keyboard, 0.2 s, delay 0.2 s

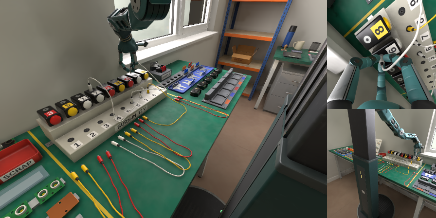R -171 291 778, 1 100 0, -18 1 -98, 9, tips 0 -12 152, 12 7 152, -12 7 152. Base. Camera 442, 1 58 82, 100 -2 0

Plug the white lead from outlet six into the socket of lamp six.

> x9
